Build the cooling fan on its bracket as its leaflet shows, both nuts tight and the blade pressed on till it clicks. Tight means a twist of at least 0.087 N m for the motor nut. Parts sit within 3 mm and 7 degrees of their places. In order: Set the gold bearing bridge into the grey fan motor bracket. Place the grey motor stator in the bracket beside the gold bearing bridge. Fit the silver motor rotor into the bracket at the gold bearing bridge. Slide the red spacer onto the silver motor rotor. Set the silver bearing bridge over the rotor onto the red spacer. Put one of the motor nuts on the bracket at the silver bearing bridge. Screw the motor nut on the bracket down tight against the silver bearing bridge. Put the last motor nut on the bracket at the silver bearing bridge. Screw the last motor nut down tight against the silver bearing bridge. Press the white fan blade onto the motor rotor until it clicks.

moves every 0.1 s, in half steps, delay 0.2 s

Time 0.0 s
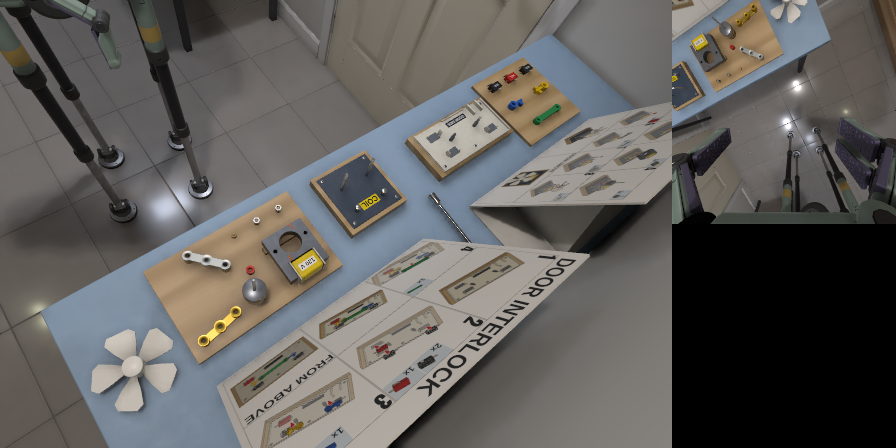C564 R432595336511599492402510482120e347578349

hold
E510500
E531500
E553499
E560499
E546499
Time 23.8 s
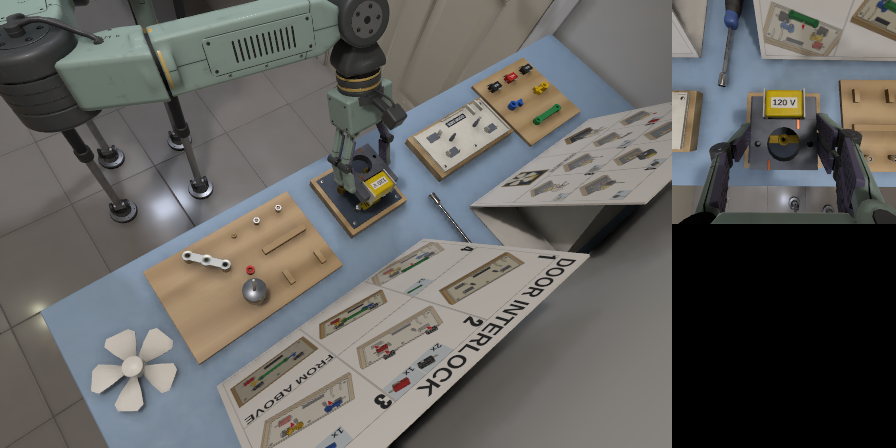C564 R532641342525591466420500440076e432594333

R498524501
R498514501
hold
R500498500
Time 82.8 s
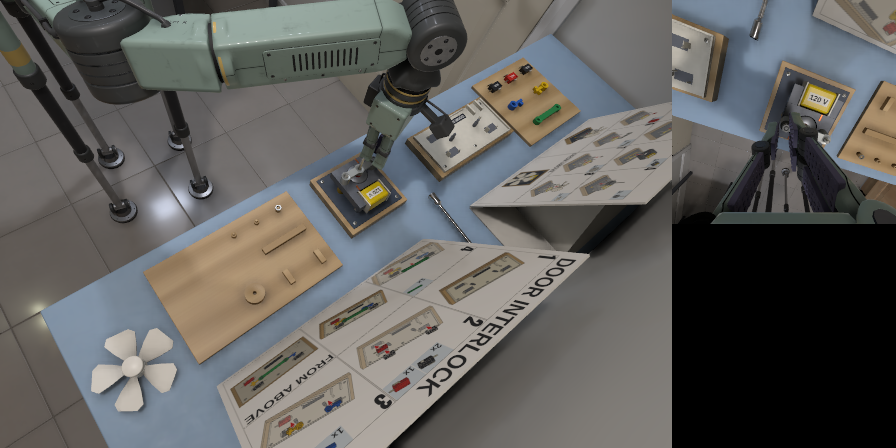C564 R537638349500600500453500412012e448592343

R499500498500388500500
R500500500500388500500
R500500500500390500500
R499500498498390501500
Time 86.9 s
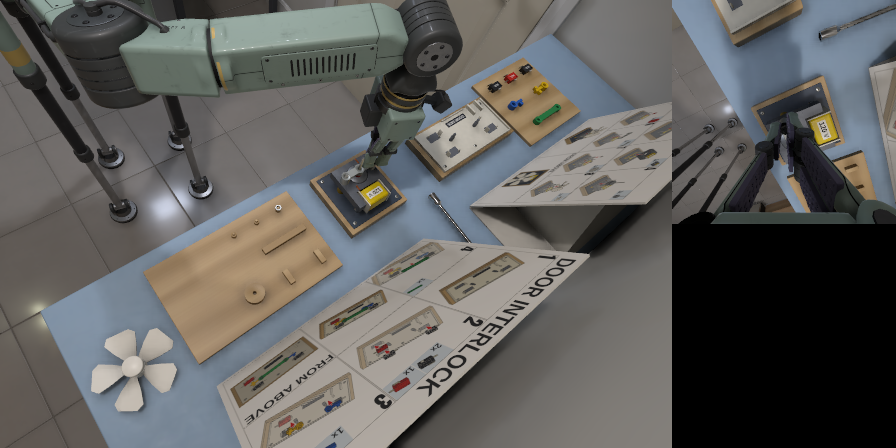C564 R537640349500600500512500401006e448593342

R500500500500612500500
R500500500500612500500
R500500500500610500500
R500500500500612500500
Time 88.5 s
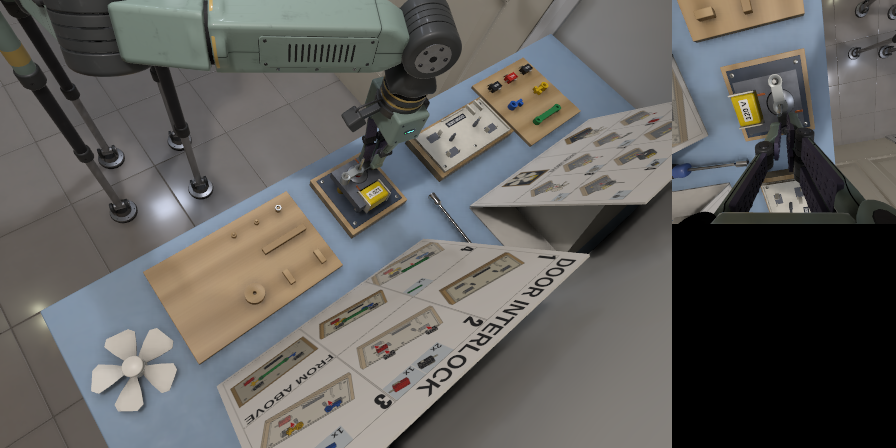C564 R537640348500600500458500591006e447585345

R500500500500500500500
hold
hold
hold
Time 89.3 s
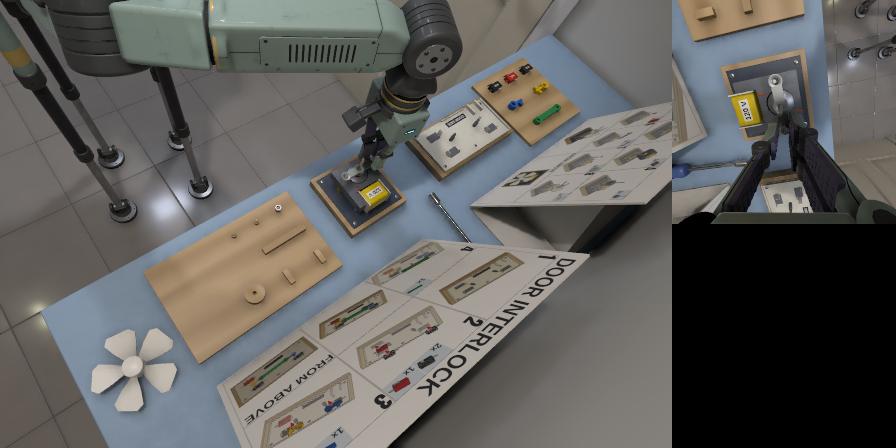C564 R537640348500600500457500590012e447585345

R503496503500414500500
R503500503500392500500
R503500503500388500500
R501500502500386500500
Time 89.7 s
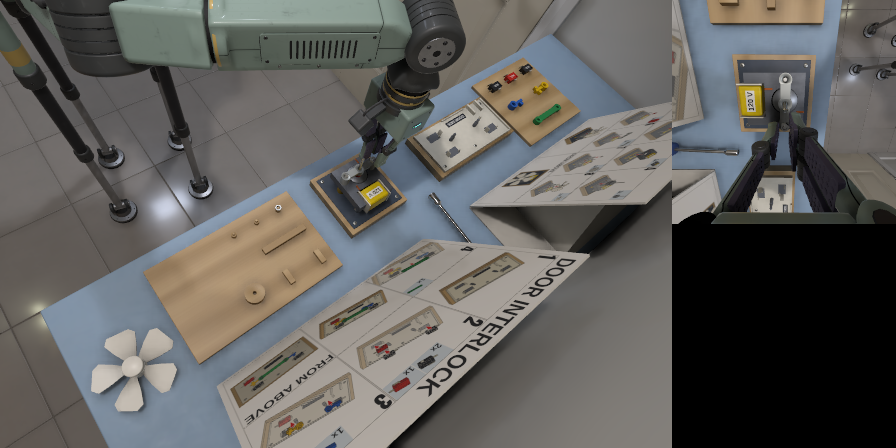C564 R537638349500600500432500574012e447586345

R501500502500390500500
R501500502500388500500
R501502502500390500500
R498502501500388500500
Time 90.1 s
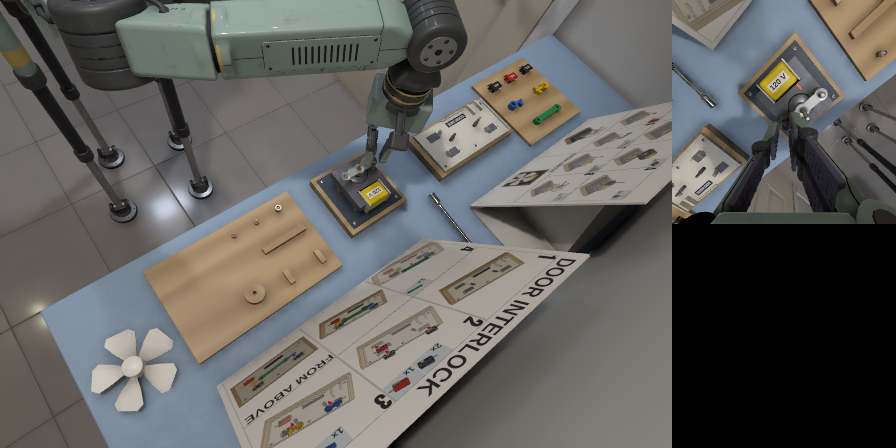C564 R537638349500600500400500501012e448589344

R498500501500386500500
R500500500500390500500
R500500500500388500500
R498500501500388500500
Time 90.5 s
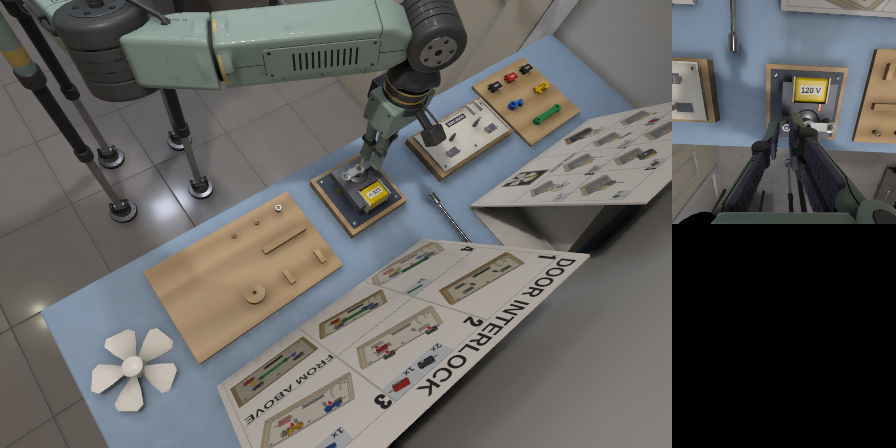C564 R537638349500600500429500429012e448592343

R498500501500388500500
R499500498500388500500
R499500498500388500500
R497500500500388500500
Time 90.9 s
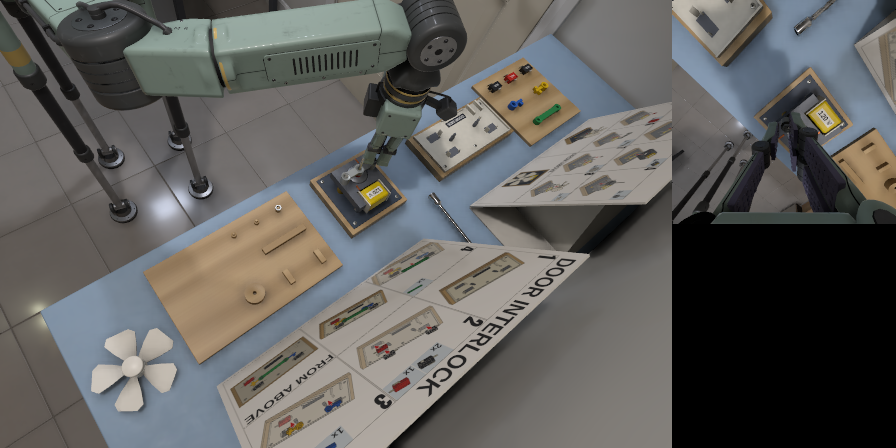C564 R537638349500600500503500400012e449594343

R498500501500388500500
R500500500500388500500
R502500499500388500500
R499500498500390500500
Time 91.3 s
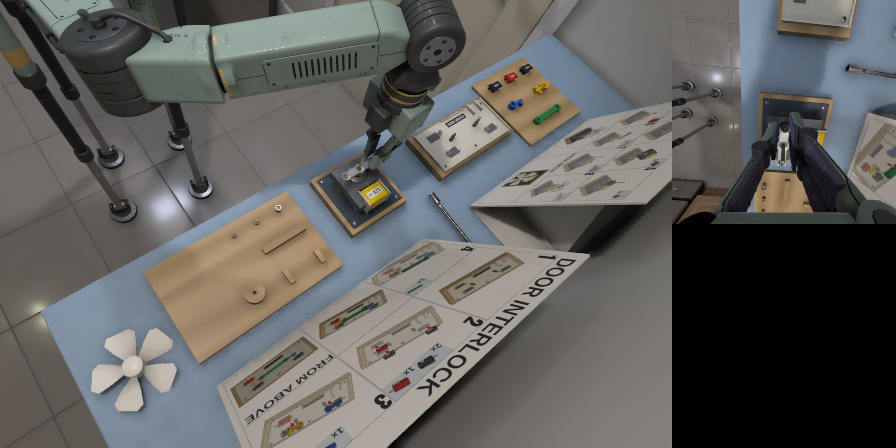C564 R537638349500600500574500432012e449596342

R500500500500388500500
R500500500500388500500
R499502498500388500500
R497502497500388500500
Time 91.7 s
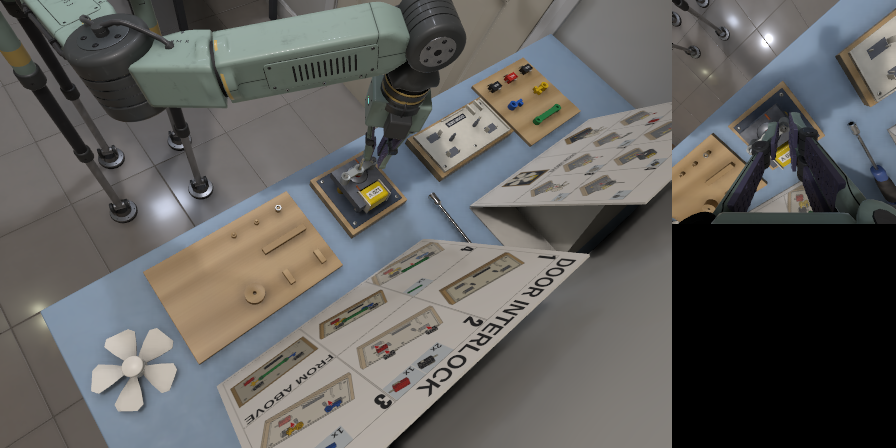C564 R537638349500600500600500507012e449598342

R499502496500396500500
R500506500500434500500
R500512500
R500512500
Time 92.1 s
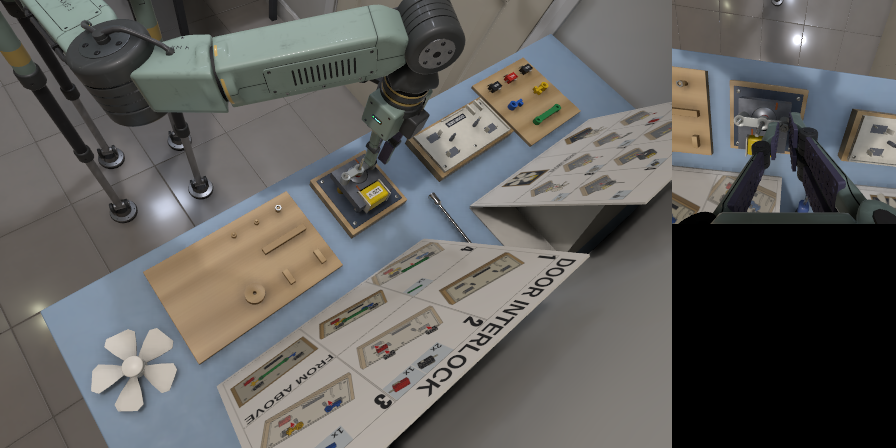C564 R537638348500600500566500576012e449600341

R500506500500500500500
R500500500
R500500500500500500488
hold
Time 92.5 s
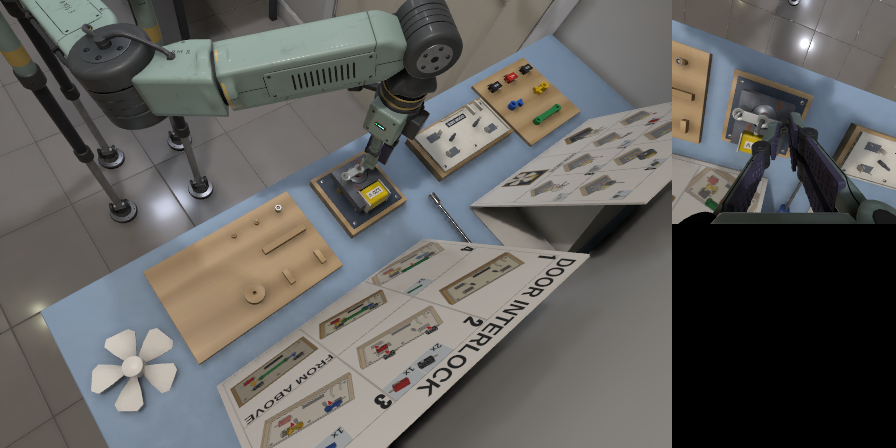C564 R537640349500600500557500582012e449601341

hold
hold
hold
hold
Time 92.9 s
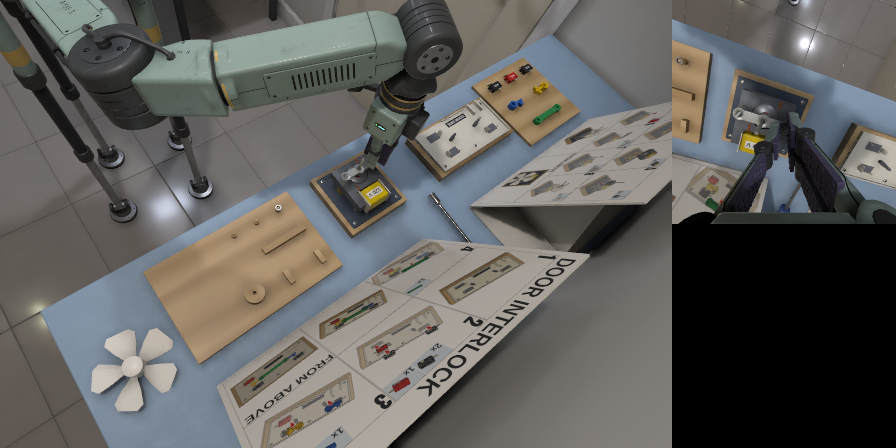C564 R537640348500600500557500582007e449601341

hold
hold
R501500502500506500500
R498500501500544500500
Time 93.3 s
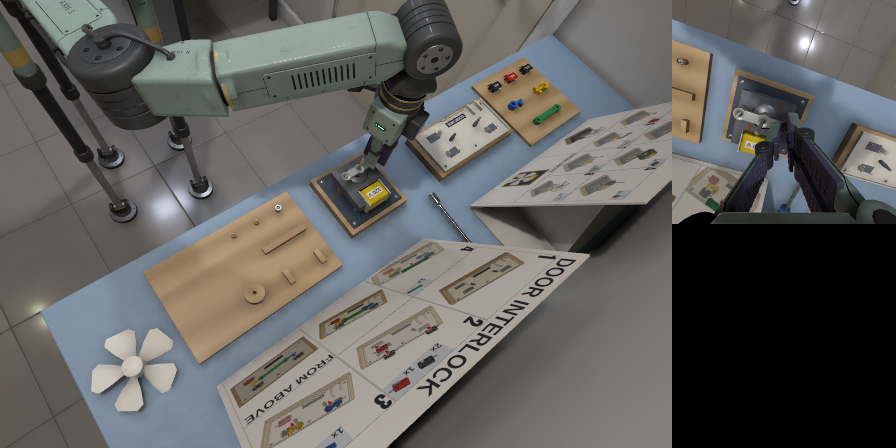C564 R537640348500600500557500582006e449601341

R498500501500586500500
R498500501500608500500
R498500501500610500500
R498500501500614500500
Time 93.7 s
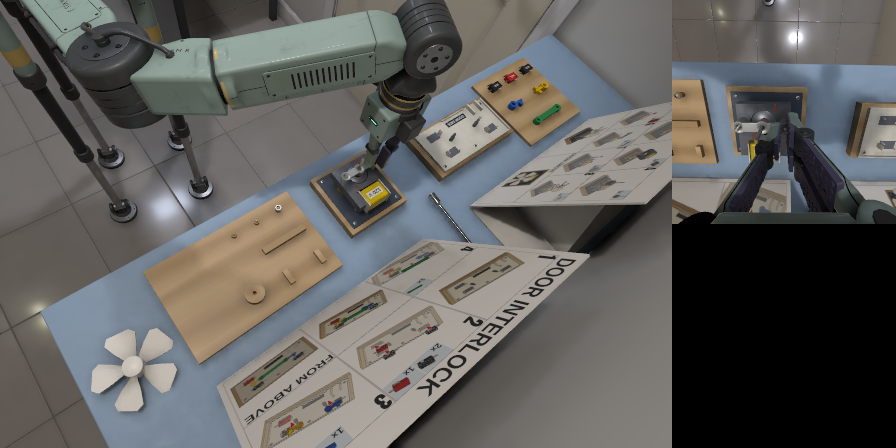C564 R536640348500600500584500554006e449600341

R500500503500612500500
R500500503500610500500e497498500
R500500503500612500500
R501500502500612500500
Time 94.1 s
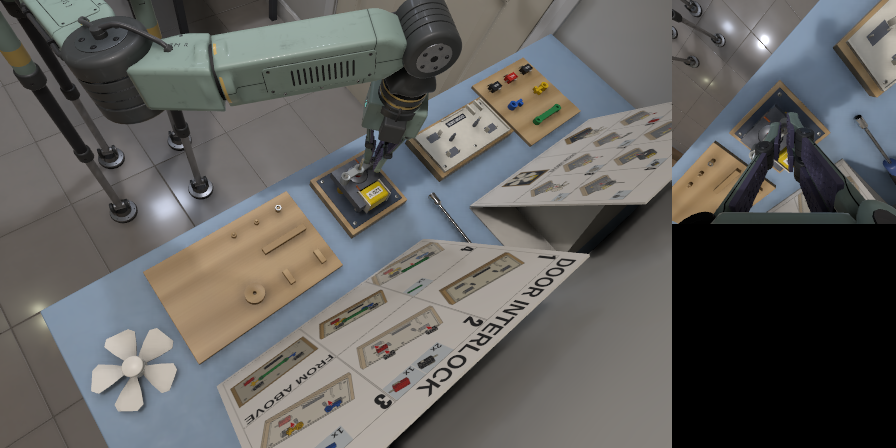C564 R536640349500600500597500476006e449598341

R501500502500612500500
R501500502500612500500
R500500500500614500500
R500500500500614500500
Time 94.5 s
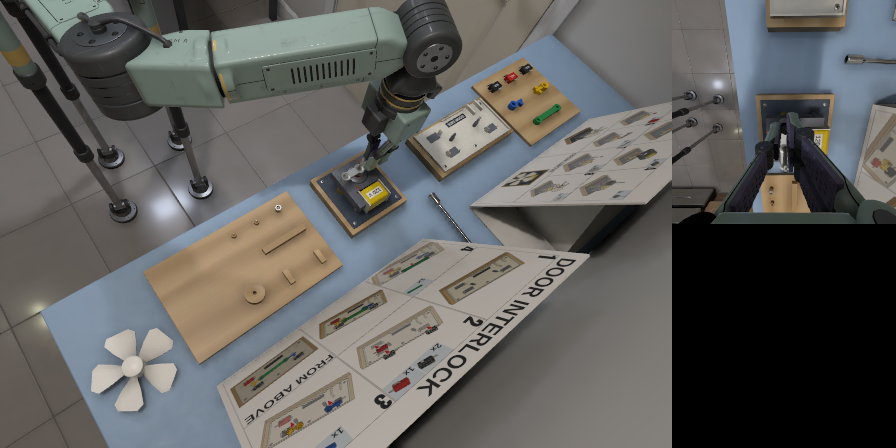C564 R537640349500600500550500413006e448597341

R500500500500612500500
R500500500502610499500
R500500500500612500500
R500500500500612500500
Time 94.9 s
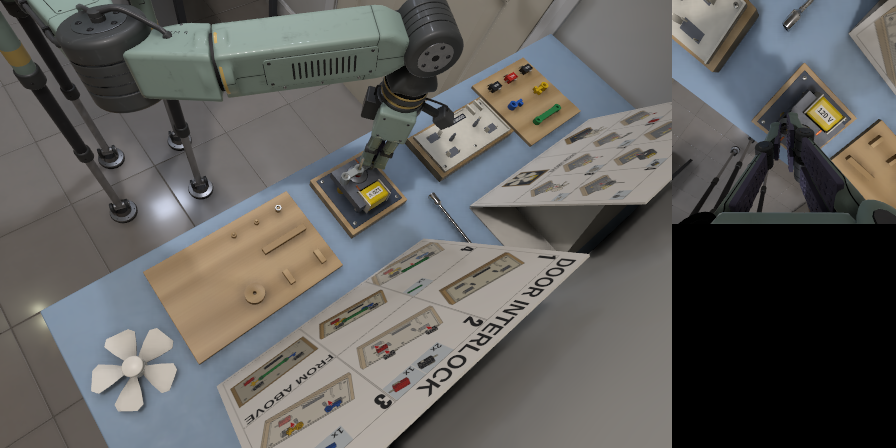C564 R537640349500600500471500404006e448595342

R500500500500612500500
R500500500500612500500
R499500498500612500500
R499500498502614499500
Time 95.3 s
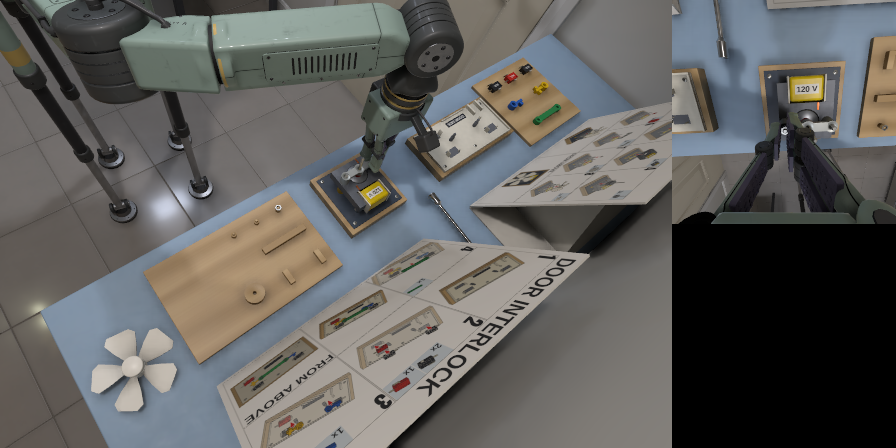C564 R537640349500600500412499453006e448592343

R499500498502610499500
R499500498500612500500
R499500498500614500500e497492503
R499500498500612500500
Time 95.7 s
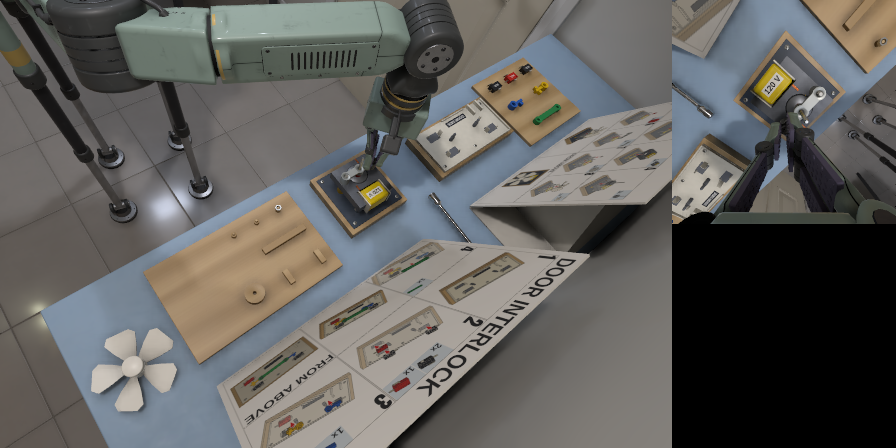C564 R537640348500600500405500532006e447589344

R497500500500604500500
R498500501499566498500
hold
R500500500500504500500
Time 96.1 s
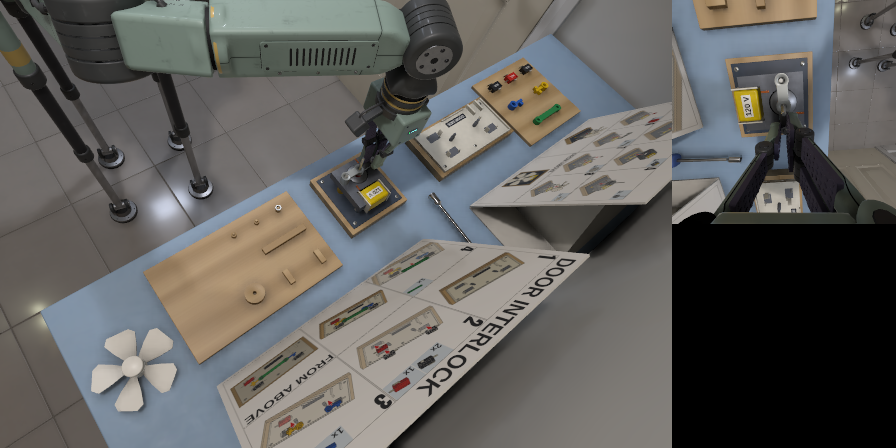C564 R537640348500600500453500588006e447587345

hold
R500500500500500500510
R500500500500500500506
hold
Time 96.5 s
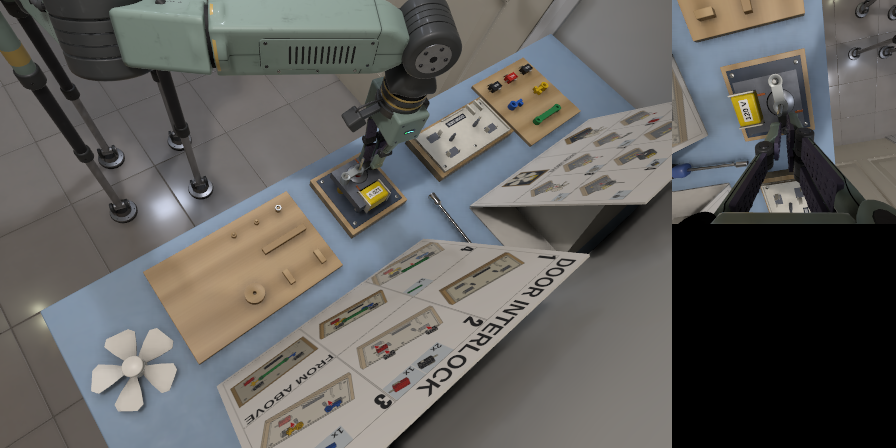C564 R537640348500600500457500590006e447586345

hold
R500500500
R500494500
R500486500500492500500
R501486502500454500500
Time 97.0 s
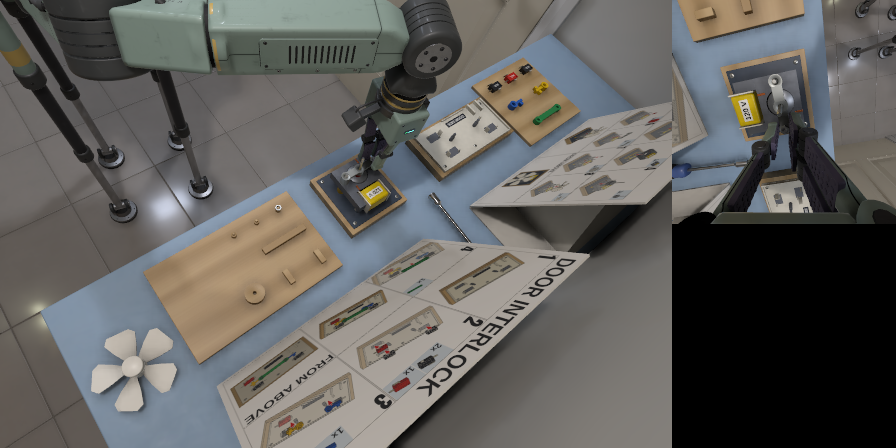C564 R537640348500600500458500591012e447586345

R503494503501414502500
R504500502501394502500
R504502502500388500500
R501500502500388500500
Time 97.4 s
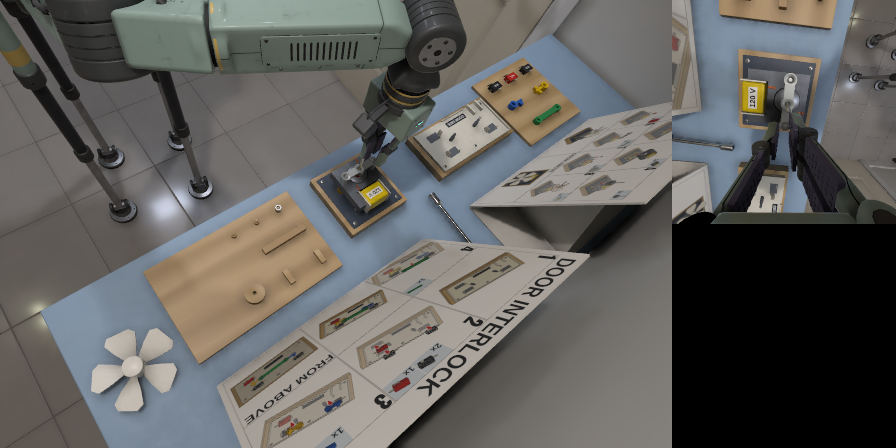C564 R537638349500600500425500566012e447587345

R500500503500388500500
R501500502500388500500
R498500501500388500500
R498500501500388500500
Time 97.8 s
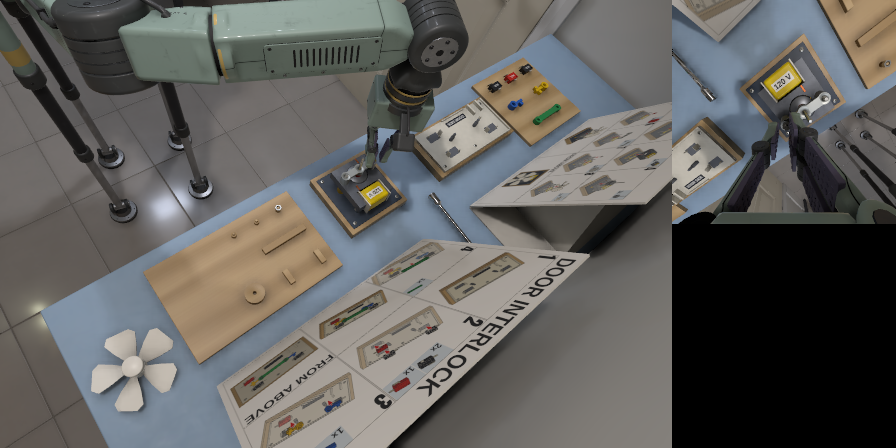C564 R538638349500600500400500492012e448590344

R498502501500390500500
R500500500500388500500
R500500500500388500500
R498500501500388500500
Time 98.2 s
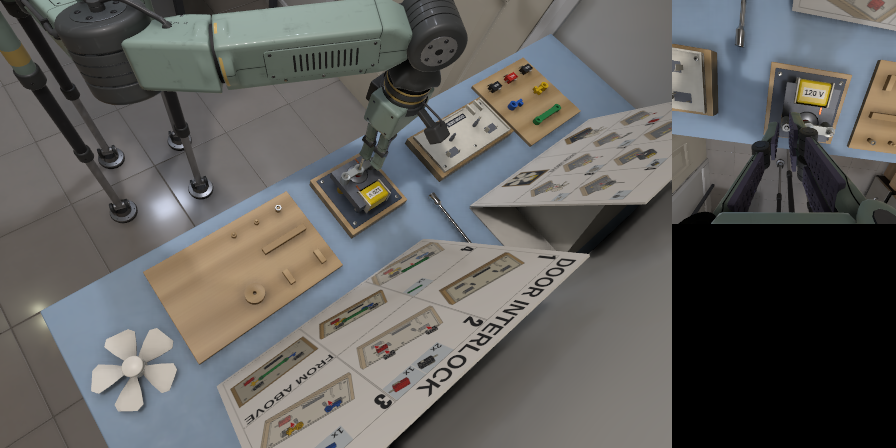C564 R537638349500600500437500422012e449593343

R498500501500388500500
R500500500500388500500
R500500500500388500500
R499500498500388500500
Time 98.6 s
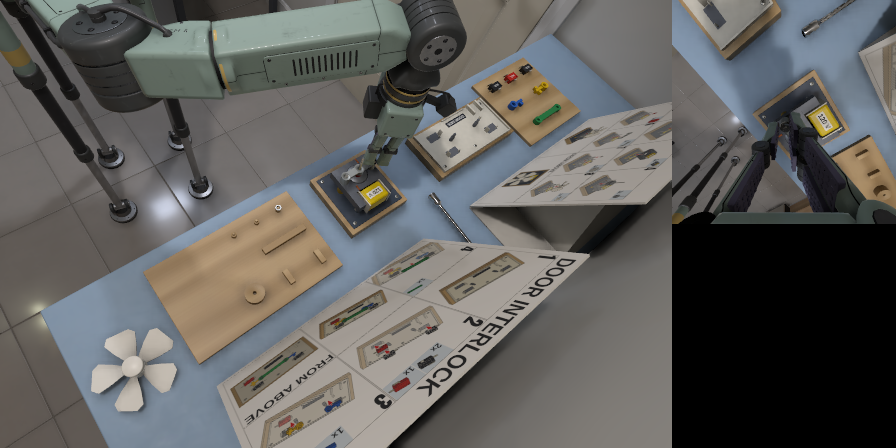C564 R537638349500600500512500401012e449595343

R497500500500388500500
R499500498500388500500
R500500500500388500500
R500502500500388500500
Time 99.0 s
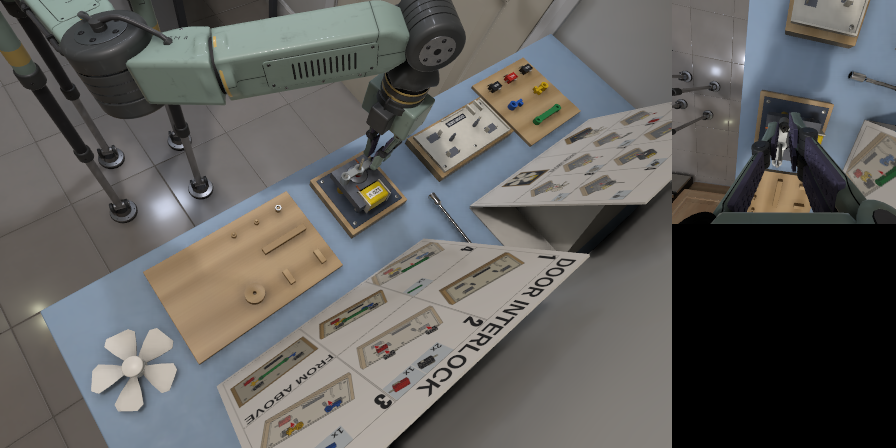C564 R537638349500600500580500440012e449597342

R501500502498388501500
R500500500498388501500
R499500498500388500500
R497502497500388500500
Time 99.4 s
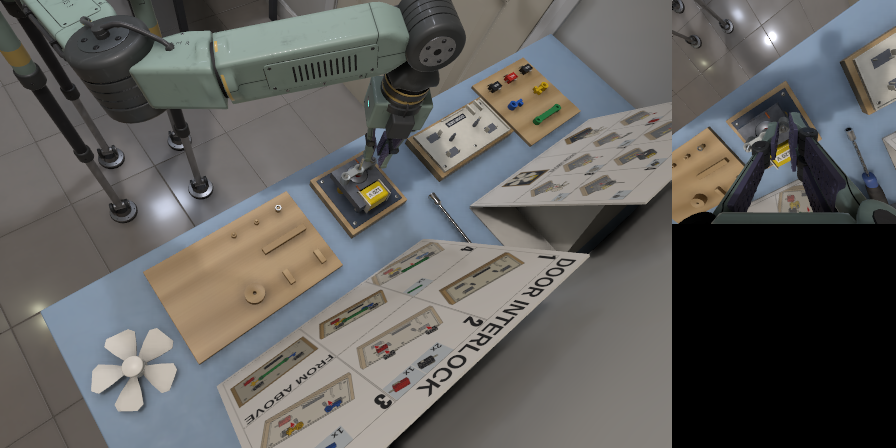C564 R537638349500600500599500516012e449598342

R499502496500396500500
R499506498500434500500
R500512500
R500512500
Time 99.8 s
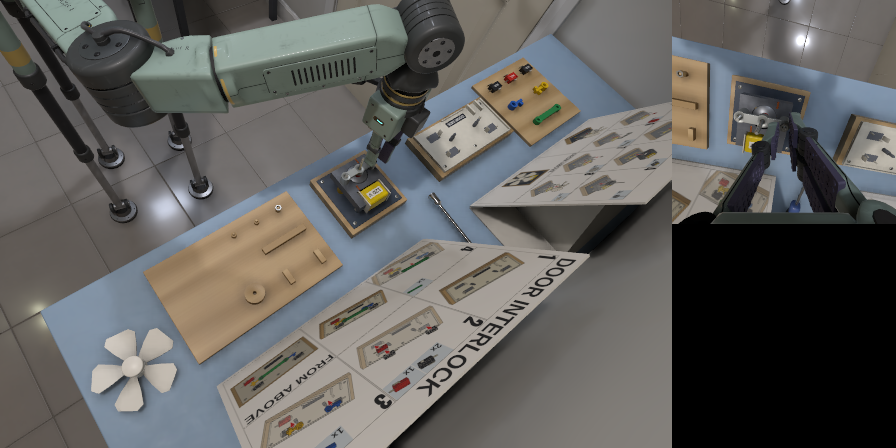C564 R537638349500600500561500579012e449600341

hold
hold
R500500500500500500488
hold
hold
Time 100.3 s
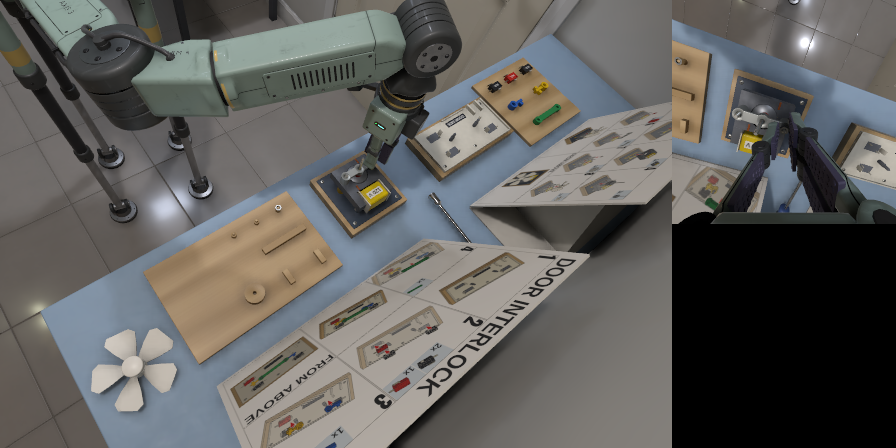C564 R537640349500600500557500582012e449601341

hold
hold
hold
hold
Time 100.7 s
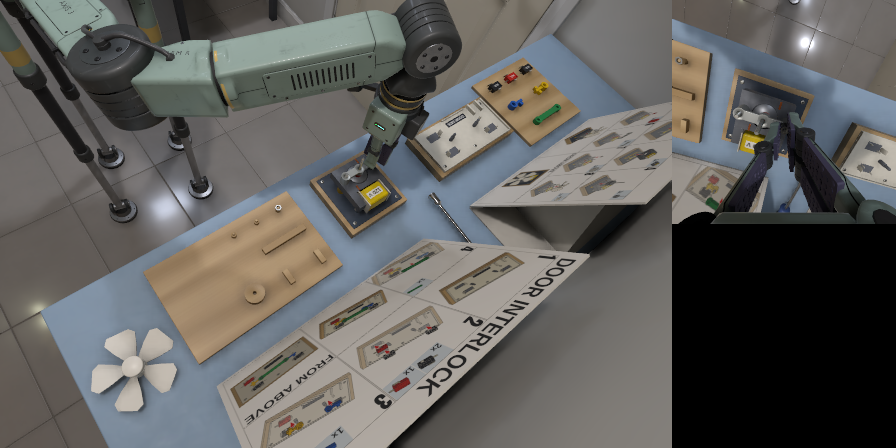C564 R537640348500600500557500582007e449601341

hold
R501500502500508500500
R498500501500544500500
R498500501500584500500
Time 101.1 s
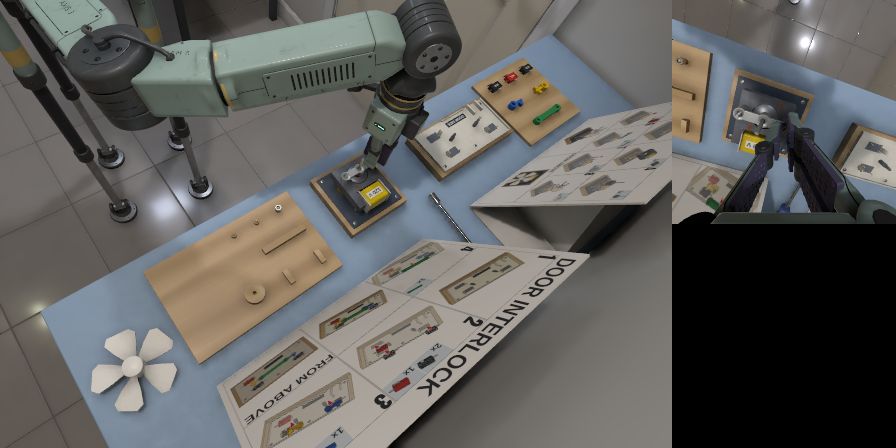C564 R536640348500600500557500582006e449601341

R498500501500606500500
R498500501502614499500
R498500501502612499500
R500500503500612500500
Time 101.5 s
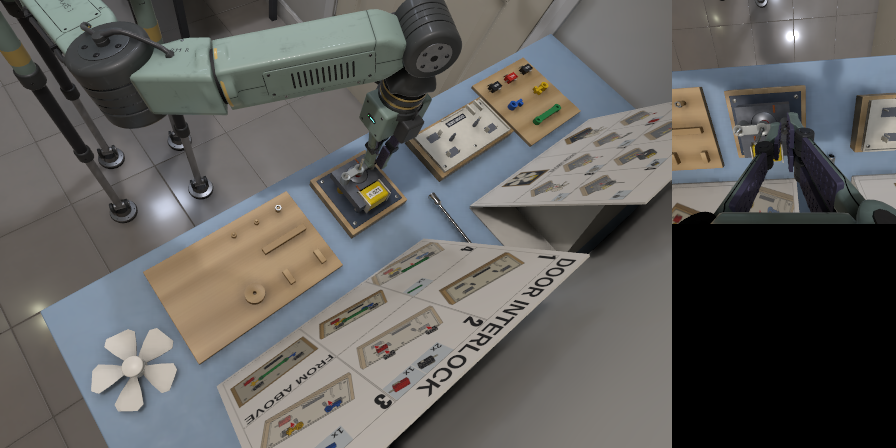C564 R536640348500600499589500545006e449600341

R500500503500612500500e498482504
R500500503500614500500
R500500500500612500500
R500500500500612500500
